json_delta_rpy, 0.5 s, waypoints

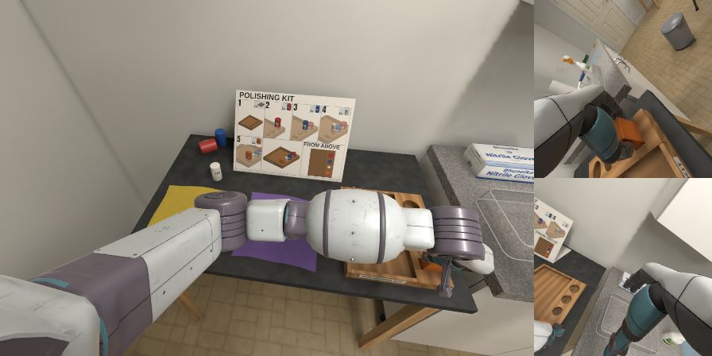R 552 -510 391, 0 0 -100, 100 0 0, 119, tips 21 -14 152, 30 130 154, 6 130 155. L 508 -350 86, 38 6 -92, -9 100 3, 46, tips 21 -25 153, 29 -92 154, 6 -92 154. Base. Head 14 47. Camera 137 20 684, 66 16 -73, 24 -97 0

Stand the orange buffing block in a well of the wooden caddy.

{"right": {"position": {"x": -0.4, "y": -0.5, "z": 0.3}}, "left": {"position": {"x": 5.2, "y": 4.5, "z": -15.1}, "rotation": {"roll": -1.8, "pitch": 2.5, "yaw": 0.0}, "grip": 0.27, "thumb": {"thumb_x": 1.9, "thumb_y": -22.0, "thumb_z": -4.9}, "index": {"index_x": 0.5, "index_y": 14.5, "index_z": -2.9}, "middle": {"middle_x": 0.3, "middle_y": 6.1, "middle_z": -1.4}}, "base": {"forward": -0.1, "left": -0.1, "turn_left": 0.0}}
